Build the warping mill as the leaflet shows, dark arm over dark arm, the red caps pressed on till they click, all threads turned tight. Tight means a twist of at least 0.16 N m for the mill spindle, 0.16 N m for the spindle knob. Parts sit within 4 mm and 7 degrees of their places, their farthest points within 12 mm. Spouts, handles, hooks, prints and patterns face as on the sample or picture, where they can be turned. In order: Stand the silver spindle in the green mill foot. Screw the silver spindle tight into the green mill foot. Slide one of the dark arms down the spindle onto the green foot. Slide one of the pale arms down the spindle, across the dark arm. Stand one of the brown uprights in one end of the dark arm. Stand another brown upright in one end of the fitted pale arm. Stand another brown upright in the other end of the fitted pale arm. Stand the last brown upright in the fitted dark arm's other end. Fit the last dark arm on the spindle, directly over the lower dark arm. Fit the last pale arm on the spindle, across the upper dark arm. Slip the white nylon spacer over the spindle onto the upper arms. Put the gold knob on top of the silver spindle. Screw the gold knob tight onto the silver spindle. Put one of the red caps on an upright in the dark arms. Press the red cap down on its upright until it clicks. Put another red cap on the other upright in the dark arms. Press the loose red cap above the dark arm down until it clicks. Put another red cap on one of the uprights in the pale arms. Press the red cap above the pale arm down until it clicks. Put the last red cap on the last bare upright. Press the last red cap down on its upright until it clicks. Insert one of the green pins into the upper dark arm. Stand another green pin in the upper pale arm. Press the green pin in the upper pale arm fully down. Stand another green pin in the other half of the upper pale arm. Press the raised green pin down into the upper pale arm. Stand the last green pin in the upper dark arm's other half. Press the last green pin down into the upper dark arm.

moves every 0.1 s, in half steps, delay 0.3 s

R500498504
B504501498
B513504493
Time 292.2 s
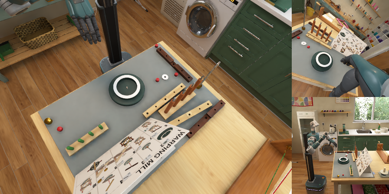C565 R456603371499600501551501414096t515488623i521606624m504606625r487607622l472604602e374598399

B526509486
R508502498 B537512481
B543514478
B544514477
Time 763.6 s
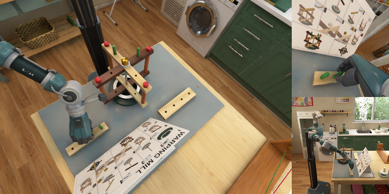C565 R456663281501600499518499402008t516536625i521560627m504559627r487569622l472571609e389564331

Rt499510496i500496498
Rt499513496i500495498
Rt499517494
R500496502
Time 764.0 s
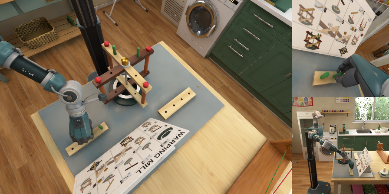C565 R456663281501600499518499402005t516535625i521556625m503555626r487569622l472571609e389564331

R502482502
R502464504
R502448506t496500500i499499500
R502436506500502500500t496500501e488462496
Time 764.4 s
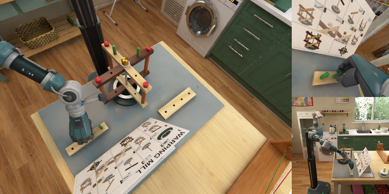C565 R456662280500600499518499402004t516538624i521556625m503557627r487569622l472571609e389564331

R508420510498504500500t495501501i499498500e490450496
R517404517498504500500t496506500i499498500e488446498
R527400531498504500500t498511498i500499500
R536404543498506500500t499513496i501500500e506452500
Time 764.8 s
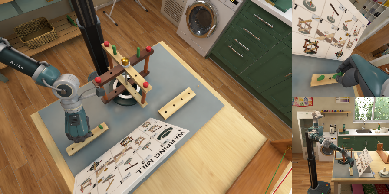C565 R456651281501600498517498401007t514534625i521556625m503556626r487569622l472571609e386558331

R548416554500506502500e524452499
R558424562500504502500
R563434568498504502500
R563440572498506500500
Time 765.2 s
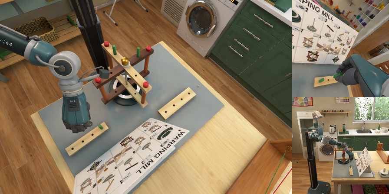C565 R462630288501600496513496401005t512536626i521556626m503557627r487569622l472571609e384547330

R563440572498506500500e558466504
R563440574498504500500
R565440574498504500500
R565442572500506502500
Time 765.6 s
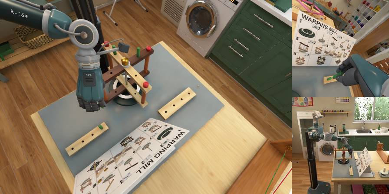C565 R476616302500600495509495401005t513537625i521556626m503557627r487569622l472571609e393539330

R565442572500506502500e571468517
R565442570498504500500e571468521
R557456566498504500500e565478522
R548474556498504500500e559490520
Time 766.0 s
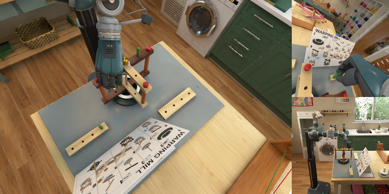C565 R489603317499600494505494400005t513537625i521556626m503558627r487569622l472571609e407532332

R536506541498504500500e549506514
R523534527500504500500e540520508
R511546514
R504540506
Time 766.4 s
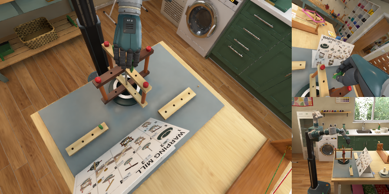C565 R501595329499600492502492400005t513537625i521556626m503558627r487569622l472571609e422527337

R500524504498500500500
hold
hold
hold
